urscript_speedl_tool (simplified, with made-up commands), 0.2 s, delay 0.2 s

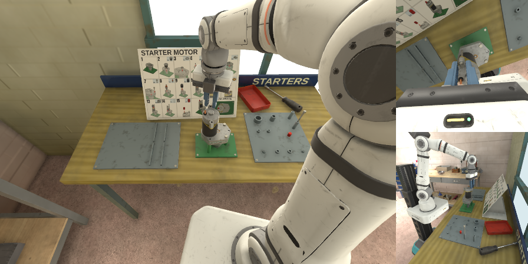R 43 406 441, 0 100 1, 95 0 -33, 16. Camera 605, 0 79 61, 100 0 0

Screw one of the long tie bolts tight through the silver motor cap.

speedl(in_tool([0.000, 0.000, 0.003, 0.03, 0.00, -2.01]), a=5)
rq_move(219)
